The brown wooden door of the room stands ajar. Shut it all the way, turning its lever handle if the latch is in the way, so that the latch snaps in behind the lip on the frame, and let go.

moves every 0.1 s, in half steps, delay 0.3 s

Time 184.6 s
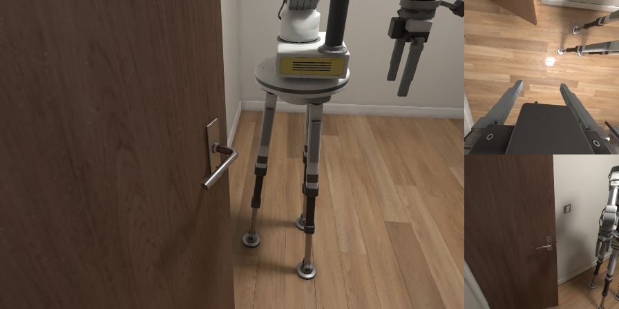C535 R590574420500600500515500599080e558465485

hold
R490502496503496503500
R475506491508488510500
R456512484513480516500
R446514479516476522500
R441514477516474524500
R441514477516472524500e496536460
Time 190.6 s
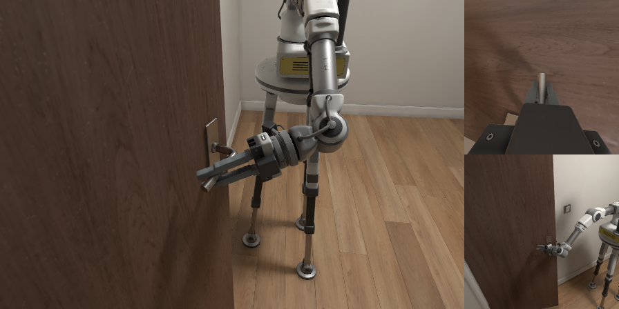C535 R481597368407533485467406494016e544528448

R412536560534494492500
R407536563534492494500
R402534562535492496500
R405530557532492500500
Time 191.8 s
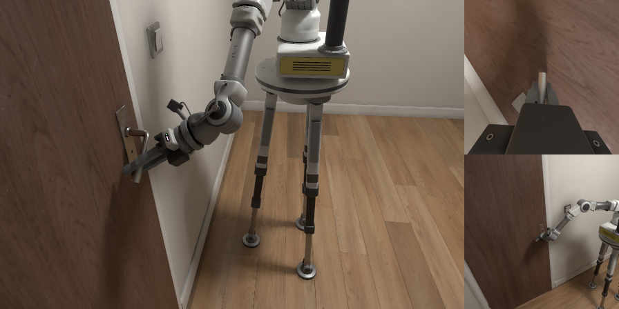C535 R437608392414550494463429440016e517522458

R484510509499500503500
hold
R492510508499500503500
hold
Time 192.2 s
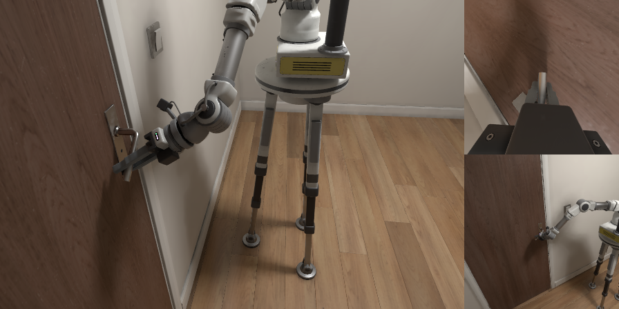C535 R433608393413549493465429439016e515523458

hold
R492500497483502505500
R491490489466502508500e505488502
R492484486458500509500e503486501
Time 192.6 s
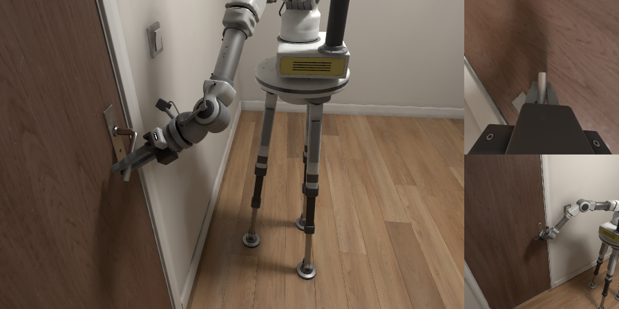C535 R432608393413549492465429439016e515523458

R493484488457500507500
R491482489457502507500
R492482490457502507500
R492480492457502505500
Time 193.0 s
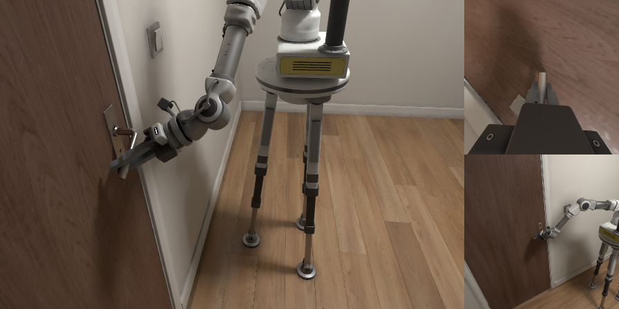C535 R432604390412543482468417455016e516519459

R493480494457500505500
R493478494457500505500
R494480496458500504500
R503490497471502503500
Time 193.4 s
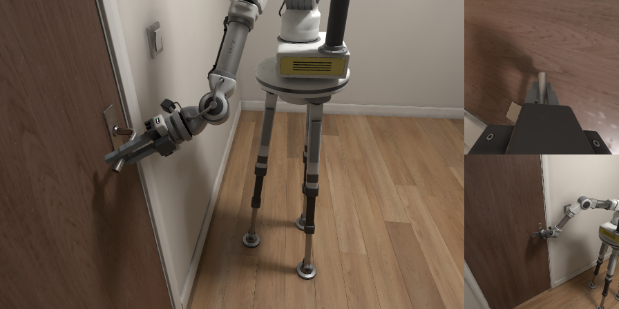C535 R432598388410533472472406481016e517516459

R509498496484504502500
R511498495
hold
R507498497
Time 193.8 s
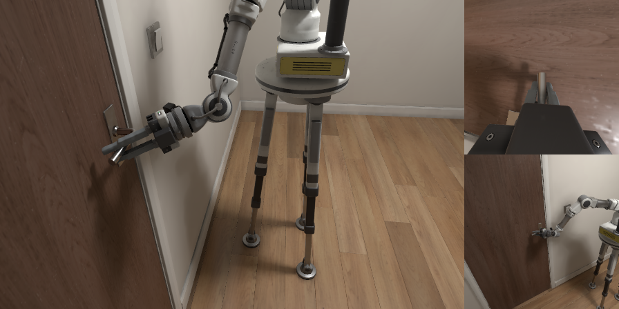C535 R432594387409525466474404499017e518515459

hold
R507498497490502502540
R506498500490500502540
R502498504493500503540
R503496507
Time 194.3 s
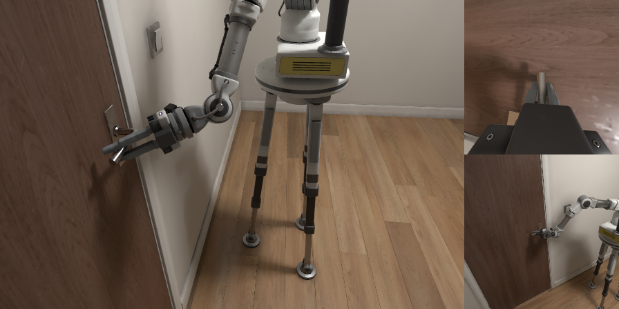C535 R432594387409525467473404501024e518515459

R519494509
R550486516500500500500
R574480526
R594476534
